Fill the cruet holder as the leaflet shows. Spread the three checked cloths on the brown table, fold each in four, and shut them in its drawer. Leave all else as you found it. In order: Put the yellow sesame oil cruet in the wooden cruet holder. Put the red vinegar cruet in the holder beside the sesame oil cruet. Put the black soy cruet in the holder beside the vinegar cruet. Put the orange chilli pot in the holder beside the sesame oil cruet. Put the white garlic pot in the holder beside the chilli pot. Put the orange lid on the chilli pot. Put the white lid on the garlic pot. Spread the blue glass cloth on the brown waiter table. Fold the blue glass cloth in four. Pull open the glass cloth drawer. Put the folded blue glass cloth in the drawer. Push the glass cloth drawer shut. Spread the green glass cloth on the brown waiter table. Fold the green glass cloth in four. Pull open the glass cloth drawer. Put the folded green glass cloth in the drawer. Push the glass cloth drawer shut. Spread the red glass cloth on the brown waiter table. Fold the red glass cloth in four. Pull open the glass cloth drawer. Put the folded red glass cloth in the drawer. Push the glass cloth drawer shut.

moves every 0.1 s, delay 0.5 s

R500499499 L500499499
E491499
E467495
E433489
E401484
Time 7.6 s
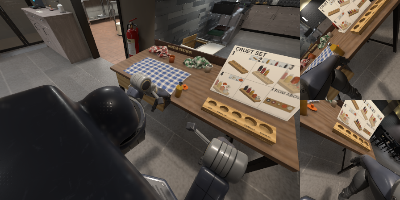C546 R557614291500600500584500555096t515488623i521606624m504606625r487607622l472604602e506618231 L513617357500600500416500446096t515512623i521394624m504394625r487393622l472396602e453623311 E557547

E378481
E370480
E378481
E400484
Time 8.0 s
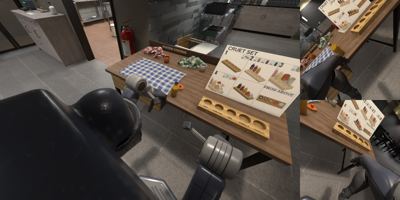C545 R553614295500600500579500561096t515488623i521606624m504606625r487607622l472604602e506618232 L504617357500600500421500439096t515512623i521394624m504394625r487393622l472396602e447624308 E552546

E434489
hold
hold
R501500499
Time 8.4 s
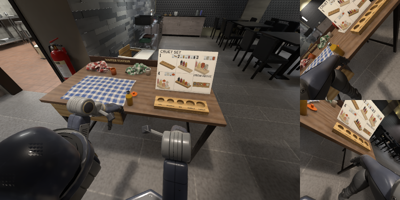C541 R516615315500600500539500592096t515488623i521606624m504606625r487607622l472604602e506619237 L443618344500600500461500408096t515512623i521394624m504394625r487393622l472396602e418625273 E523542

hold
hold
hold
hold
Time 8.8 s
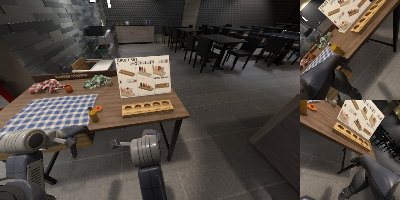C538 R493616317500600500511500599096t515488623i521606624m504606625r487607622l472604602e505620239 L414619324500600500488500401096t515512623i521394624m504394625r487393622l472396602e410625249 E506539

E490500
E466500
E433500
E400500
E376500
E364500
E367500
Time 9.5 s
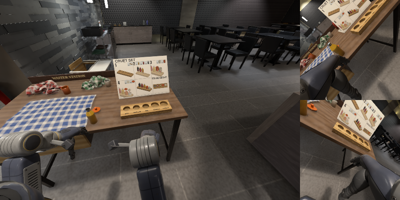C538 R491616317500600500510500600096t515488623i521606624m504606625r487607622l472604602e505620239 L412619323500600500490500400096t515512623i521394624m504394625r487393622l472396602e410626248 E505539

E383500
E411500
E446500
hold
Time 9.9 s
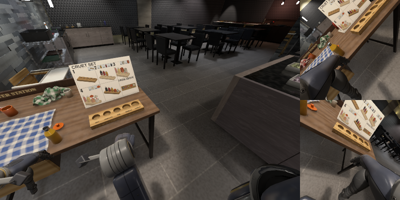C538 R462616310500600500473500596096t515488623i521606624m504606625r487607622l472604602e503620242 L386619287500600500527500404096t515512623i521394624m504394625r487393622l472396602e411626216 E484539

hold
hold
hold
hold
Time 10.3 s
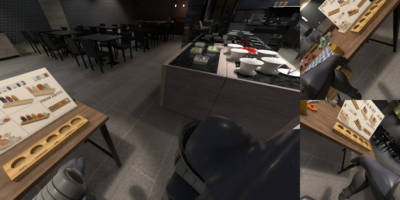C538 R428616282500600500428500569096t515488623i521606624m504606625r487607622l472604602e497620245 L374619224500600500572500431096t515512623i521394624m504394625r487393622l472396602e431626176 E453539

hold
E502500
E516502
E542504
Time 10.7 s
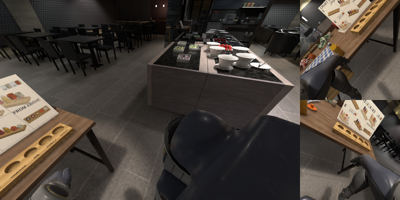C538 R424616276500600500422500563096t515488623i521606624m504606625r487607622l472604602e496620245 L375619213500600500578500437096t515512623i521394624m504394625r487393622l472396602e437626170 E448539

E574507
E605510
E629512
E645514
E649514
E642514
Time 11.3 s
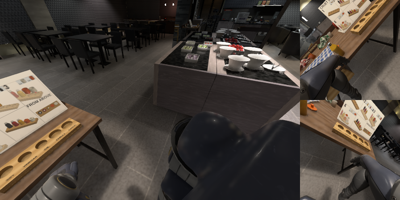C538 R429616283500600500429500570096t515488623i521606624m504606625r487607622l472604602e498620245 L374619225500600500571500430096t515512623i521394624m504394625r487393622l472396602e431625177 E454540

E623512
E595509
E561506
hold
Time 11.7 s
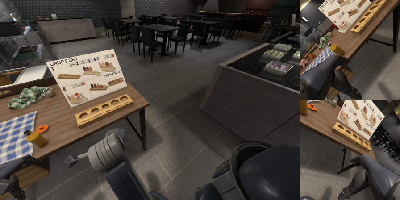C541 R465615312500600500477500597096t515488623i521606624m504606625r487607622l472604602e503619243 L388618292500600500523500403096t515512623i521394624m504394625r487393622l472396602e410625220 E486543

hold
hold
hold
hold
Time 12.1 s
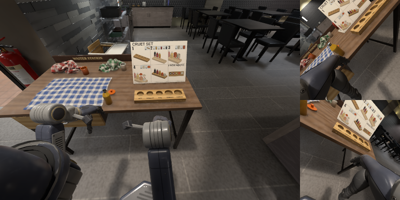C544 R507614317500600500528500596096t515488623i521606624m504606625r487607622l472604602e506618239 L430617339500600500472500404096t515512623i521394624m504394625r487393622l472396602e414624265 E516545

hold
L501493501
L501485504
L502475507
L502467510
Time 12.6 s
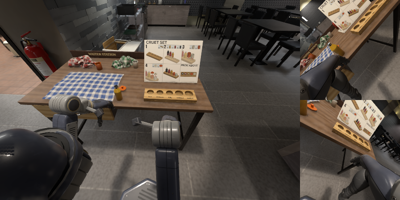C545 R513614317500600500535500594096t515488623i521606624m504606625r487607622l472604602e506618238 L438617343500600500465500406096t515512623i521394624m504394625r487393622l472396602e417624271 E520546

L503461512e465464533
L504458515e459452529
L504463520500499500500e464449525
L505470525500498500500e474453523
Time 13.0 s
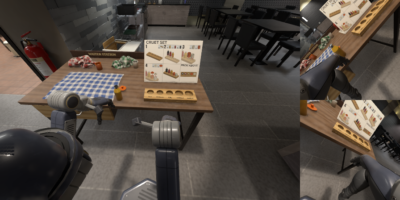C545 R513614317500600500535500594096t515488623i521606624m504606625r487607622l472604602e506618238 L438613345500600500465500406096t515512623i521394624m504394625r487393622l472396602e413622274 E520546

L506480533501496500500e489465525
L507489539501495500500e502478528
L508494543500494500500e508483530
L508495544501494500500e511484529
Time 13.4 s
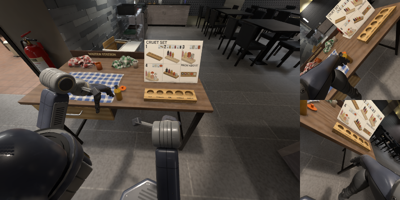C545 R513614316500600500535500594096t515488623i521606624m504606625r487607622l472604602e506618238 L439596351500600500465500406096t515512623i521394624m504394625r487393622l472396602e398606288 E520546

L507496539501495501500e511487524
L506497531501496501500e511490520
L504498522501496500500e507493513
L503499513
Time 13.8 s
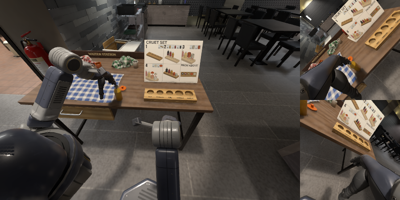C545 R513614316500600500535500594096t515488623i521606624m504606625r487607622l472604602e506618238 L442588367500600500470500404096t515512623i521394624m504394625r487393622l472396602e392589300 E520546

L501498506
hold
hold
hold
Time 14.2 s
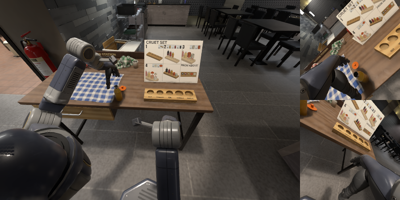C545 R513614316500600500535500594096t515488623i521606624m504606625r487607622l472604602e506618238 L445587383500600499478499403096t515512623i521394624m504394625r487393622l472396602e397582311 E520546

hold
hold
L501499497
hold
hold
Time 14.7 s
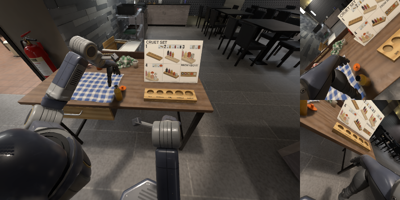C545 R513614316500600500535500594096t515488623i521606624m504606625r487607622l472604602e506618238 L446587386500600500479500402096t515512623i521394624m504394625r487393622l472396602e398581313 E520546

hold
hold
Li501500500r500508501l500501501
Li502500500m501500500r500538496l502520507
Lm502500500r502562471l505552498
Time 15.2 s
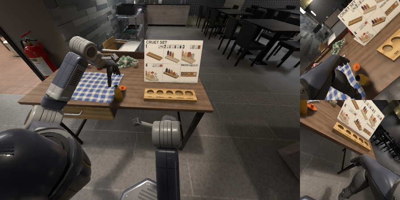C545 R513614316500600500535500594096t515488623i521606624m504606625r487607622l472604602e506618238 L446587386500600500479500402096t515512623i521394624m504394625r487393622l472396602e398581313 E520546

Li502500500r502551450l507561471
Lr503523453l505538452
Ll502511465
Ll500499484
Lr500500498
L501502499t500492501i500511501m500508500r500500499l500500497
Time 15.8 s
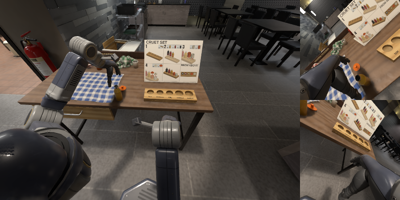C545 R513614316500600500535500594096t515488623i521606624m504606625r487607622l472604602e506618238 L446587386500600500479500402096t515512623i523394624m505394625r488449604l475438606e398581313 E520546

L501507498t500488501i500514501m500512500
L502515498t500493501i500506500m500512500
L502524498t500495500i500503500m500505500
L501530498t500496500i500502500
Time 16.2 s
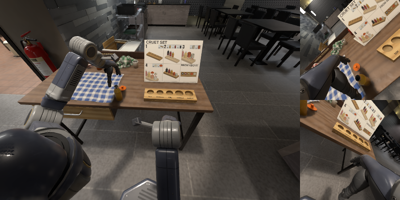C545 R513614316500600500535500594096t515488623i521606624m504606625r487607622l472604602e506618238 L446587386500600500479500402096t515512623i524395624m506394625r490460567l479461562e398581313 E520546

L501532498t500484501i499508501m500505500r500500498l501499498
L501531498t500495500i500502500m500503500r500500499l501500500e502518487
L501529498t500502500i500498500m501500500e501515488
L501523498r500500501l500500501
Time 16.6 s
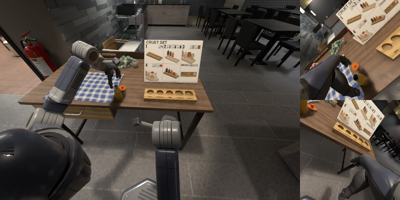C545 R513614316500600500535500594096t515488623i521606624m504606625r487607622l472604602e506618238 L446592385500600500479500402081t515502624i524406625m506406625r490460566l478461560e399584312 E520546

L501515499m500499500
L500507499
L500502499
hold
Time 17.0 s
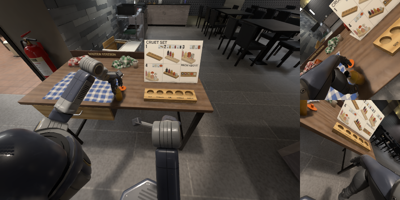C545 R513614316500600500535500594096t515488623i521606624m504606625r487607622l472604602e506618238 L446606385500600500479500402067t515493625i524411626m506410625r490460565l479461559e400593307 E520546

hold
Lt500497500i500503500m500505500
hold
Li500503500m500505500
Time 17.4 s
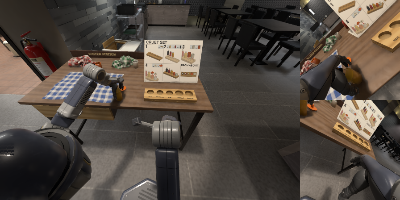C545 R513614316500600500535500594096t515488623i521606624m504606625r487607622l472604602e506618238 L446612385500600500479500402074t515498625i524408626m506408625r490460566l479461560e400597304 E520546

Lt500497500i500503500m500505500
Li500503500m500505500
Lt500497500i500504500m500505500
Lt500497500m500505500
Lt500497500i500504500m500505500
Lt500497500i500504500m500505500
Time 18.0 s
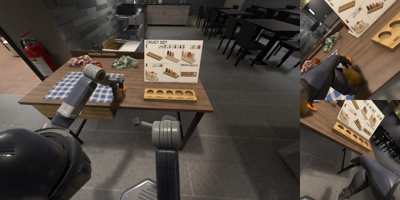C545 R513614316500600500535500594096t515488623i521606624m504606625r487607622l472604602e506618238 L446612385500600500479500402068t515495625i524411626m506413625r490460566l479461560e400597304 E520546

Lt500497500i500504500m500505500
Lt500497500i500504500m500505500
Lt500496500i500505500m500505500
Lt500496500i500505500m500501500
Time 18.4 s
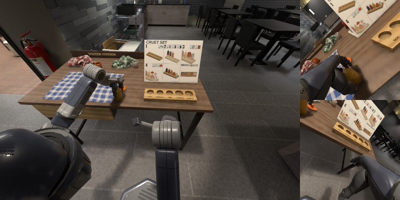C545 R513614316500600500535500594096t515488623i521606624m504606625r487607622l472604602e506618238 L446612385500600500479500402059t515492625i524415626m506420625r490460566l479461560e400597304 E520546

Lt500496500i500506500m500499500
Lt500495500i500506500
Lt500495500i500506500
Lt500499500i500506500
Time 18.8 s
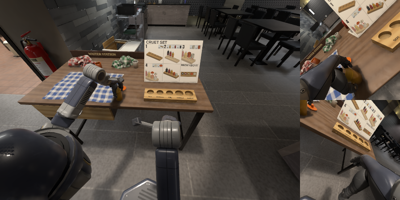C545 R513614316500600500535500594096t515488623i521606624m504606625r487607622l472604602e506618238 L446612385500600500479500402050t515488625i524420626m506426625r490460566l479461560e400597304 E520546

Li500506500
Lt500494499i500503499m500503499
Lt501487498i499504499m500505499r500500497l500500498
Lt501484497i499505498m500506498
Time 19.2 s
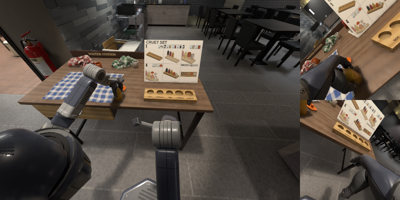C545 R513614316500600500535500594096t515488623i521606624m504606625r487607622l472604602e506618238 L446612385500600500479500402042t515484625i524427626m506426626r490460566l479461560e400597304 E520546

Lt501484497i499507498m500506498r500500497l501500497
Lt501484497i499508498m500507498r500500497
Lr500500497l501499498
Lr500500497l500500498
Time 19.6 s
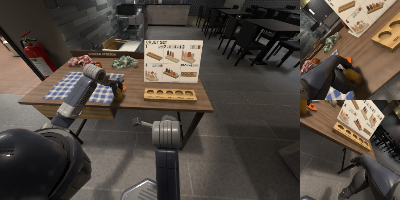C545 R513614316500600500535500594096t515488623i521606624m504606625r487607622l472604602e506618238 L446612385500600500479500402039t515483625i524432626m506427625r490460566l479461560e400597304 E520546

Lr500500497l500500498
hold
L501495499r500499497l500499498
L501488499
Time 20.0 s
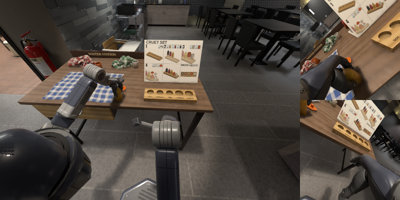C545 R513614316500600500535500594096t515488623i521606624m504606625r487607622l472604602e506618238 L446612385500600500479500402036t515481624i524431625m506428625r490460562l479461556e400597304 E520546

L501477499
L501466499r499499499l500499499
L506462499t502482497i499509498m500508498
L514465499t502480495i499510497m500509497r499499499l500499499e501476519
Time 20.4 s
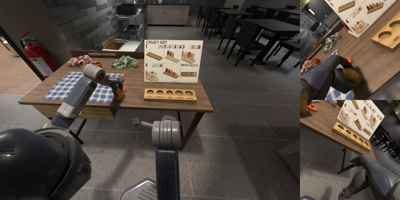C545 R513614316500600500535500594096t515488623i521606624m504606625r487607622l472604602e506618238 L446612385500600500479500402036t515481624i524431625m506428625r491460559l479460554e400597304 E520546

L526474500500501500500t502478495i498511497m500510497r500499499e507479521
L538485502500502500500i498511497e515486523
L546494502500502500500e520491524
L550498502500502500500r500499500e523492524
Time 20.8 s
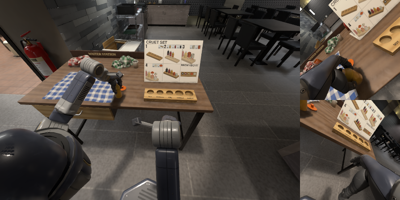C545 R513614316500600500535500594096t515488623i521606624m504606625r487607622l472604602e506618238 L447603385500600500479500402036t515481624i524431625m506428625r490459557l479459552e400593307 E520546

L551498502501502500500e526492523
L551498502501503500500e528492522
L551499502500503500500e530492521
L551499502500502500500e533492520
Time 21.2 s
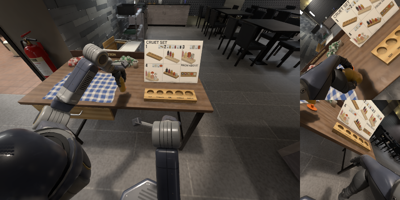C545 R513614316500600500535500594096t515488623i521606624m504606625r487607622l472604602e506618238 L457593386500600500477500403035t515480624i524431625m506428625r490458556l478458551e403584316 E520546

L551499502501502500500e534491518
L550498502501503500500e535491516
L550498501500503500500e537491514
L551498501500502500500e539489512
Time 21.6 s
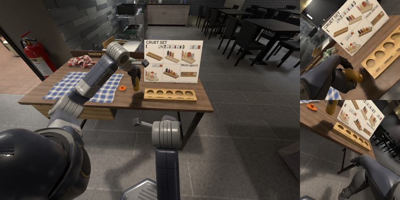C545 R513614316500600500535500594096t515488623i521606624m504606625r487607622l472604602e506618238 L477593387500600500475500403035t515480624i524431625m506428625r490457556l478458551e414581326 E520546

L551499502501502500500e539489509
L551499502501503500500e540490506
L542504501e534494503
L527511500501501499500
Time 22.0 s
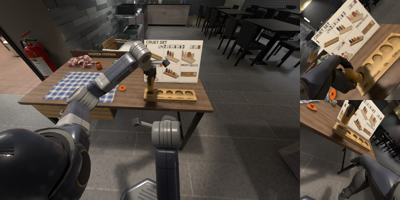C545 R513614316500600500535500594096t515488623i521606624m504606625r487607622l472604602e506618238 L499593388500600500471500404035t515480624i524431625m506428625r490457556l478458551e430576335 E520546

L513516500
L505515499
L501509499
hold
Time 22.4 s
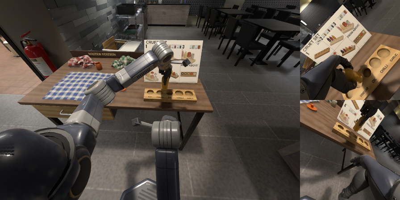C545 R513614316500600500535500594096t515488623i521606624m504606625r487607622l472604602e506618238 L524593389499600500466499406035t515480624i524431625m506428625r490457556l478458551e447572339 E520546

hold
hold
L499499499
L499500499
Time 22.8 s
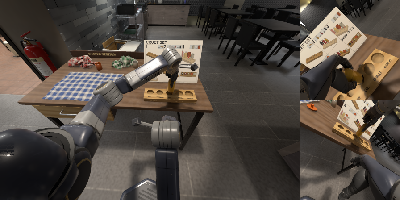C545 R513614316500600500535500594096t515488623i521606624m504606625r487607622l472604602e506618238 L532599390500600500466500406035t515480624i524431625m506428625r490457556l478458551e453574338 E520546

L499502500500501500500
L499503501
L498503501
L498504500
L499504499
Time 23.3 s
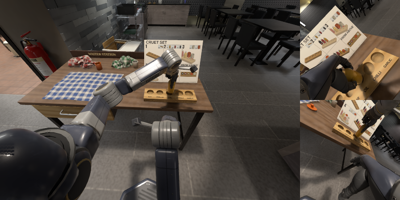C545 R513614316500600500535500594096t515488623i521606624m504606625r487607622l472604602e506618238 L532600390500600500466500406035t515480624i524431625m506428625r490457556l478458551e453574338 E520546

L500504499
L500504499
L500504499500500501500
L501504499
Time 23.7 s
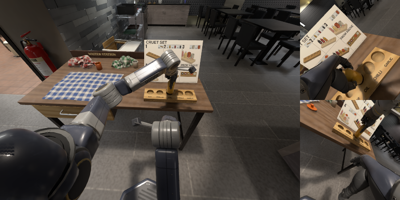C545 R513614316500600500535500594096t515488623i521606624m504606625r487607622l472604602e506618238 L531602391500600500465500406035t515480624i524431625m506428625r490457556l478458551e452575338 E520546

L501504498
L500504498
L500504499
L501504499
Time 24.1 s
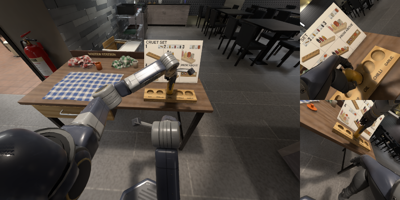C545 R513614316500600500535500594096t515488623i521606624m504606625r487607622l472604602e506618238 L531604391500600500465500406035t515480624i524431625m506428625r490457556l478458551e451577338 E520546

L501504499
L500504499
L500504499
L500504499
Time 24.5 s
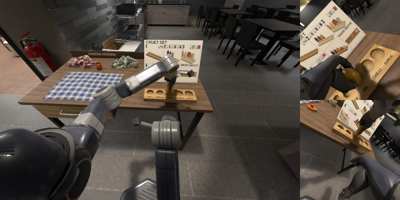C545 R513614316500600500535500594096t515488623i521606624m504606625r487607622l472604602e506618238 L530607391499600500465500406035t515480624i524431625m506428625r490457556l478458551e451578337 E520546

L500499499500500500500
hold
hold
hold
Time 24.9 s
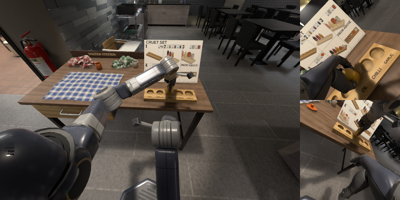C545 R513614316500600500535500594096t515488623i521606624m504606625r487607622l472604602e506618238 L531609391500600500465500406035t516480624i524431625m506428625r490457556l478458551e451579337 E520546

hold
hold
Lt500481496i499510498
Lt500491499i500504499m500504499
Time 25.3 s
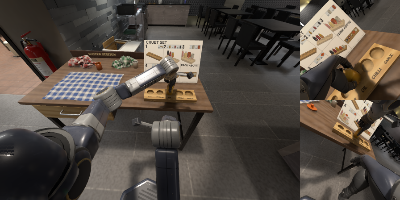C545 R513614316500600500535500594096t515488623i521606624m504606625r487607622l472604602e506618238 L531609391500600500465500406035t516480624i524431625m506428625r490457556l478458551e451580337 E520546

Lt500501500i500499500m500499500
Lt500502500i500498500m500498500
Lt500503500i499497500m500497500
Lt500503500i500496500m500497500
Lt500508500i500489500m500491500r500501502l500501501
Lt500515500i500482500m500484500r500500504l500500503
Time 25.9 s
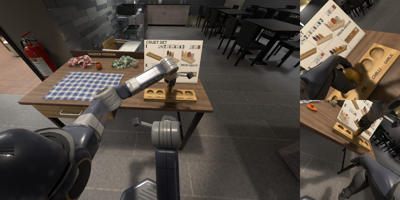C545 R513614316500600500535500594096t515488623i521606624m504606625r487607622l472604602e506618238 L531609391500600500465500406036t515481625i524431626m506428625r490457556l478458551e451580337 E520546

Li500484500r500501504l500501503
Lr500502506l501503504
Ll501502505
Lr500500503
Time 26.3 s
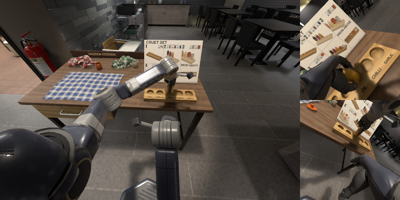C545 R513614316500600500535500594096t515488623i521606624m504606625r487607622l472604602e506618238 L531609391500600500465500406044t515485625i524426626m506424625r490457556l478458551e451580337 E520546

Lr500500502l500500502
Lr500500502l500500501
Lt500499500l500500501
Rt500501501i500499501m500498500r500498500l500499501
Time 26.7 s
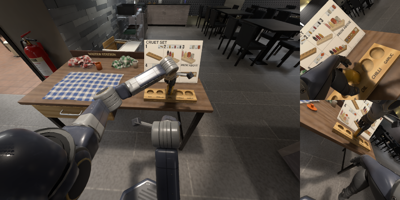C545 R513614316500600500535500594096t515488623i521606624m504606625r487607622l472604602e506618238 L531609391500600500465500406074t515498625i524409626m506409625r490459562l479461556e451580337 E520546

R503497497t500510501i500490501m500490500r500490500l500493504 L500494499
R507494495t500509501i500487501m500488500r500488500l500492504 L500486499
R512490493t500507501i500494500m500489500r500490500l501492504 L500475498
R516486491t500506500i500496500m500495500l500498501 L501465498
R520482488t500508501i500497500m500499500l500498501 L500459498
R524480486t500501500i500499500m500499500l500499500 L498455497e503473505
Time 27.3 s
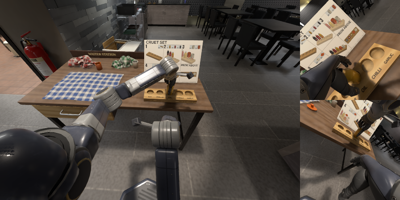C545 R513614316500600500535500594096t515488623i521605624m504606625r487606622l472604602e506618238 L531609391500600500465500406075t515498625i524408626m506409625r490459566l478461559e451580337 E520546

R525479486t500500499i500499500l500498501e490489513 L493458491
R524479486t500499500i500501500e482482512 L487466485
R524479486i500499500e475475511 L480477477
R524479486i501500500e473469511 L473486471
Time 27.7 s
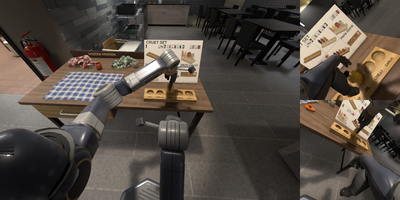C545 R517610314500600500535500594079t515499624i521594625m504593625r488593622l472595607e505617239 L531599391500600500465500406075t515498625i524408626m506409625r490459566l478461559e453575338 E520546

R525480487i500499500e474464513 L468493466
R526481487i500501500e476460516 L466496463
R527481488e479456519 L465497462
R528482490e482452521 L466497463e466502492
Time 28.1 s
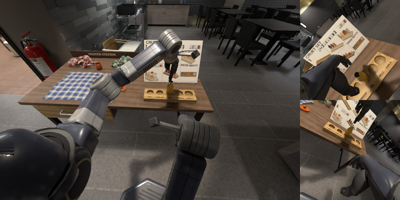C545 R528601308500600500535500594075t515502624i521592625m504592625r488593622l472593608e500612244 L527582387500600500465500407075t515498625i524408626m506409625r490459566l478461559e451566340 E520546

R529484491e487449522 L466497463e461492490
R530484491e492446523 L465497462e464495489
R531484491e498444523 L465497461e469499488
R531486492e505447525 L466497462e465495484
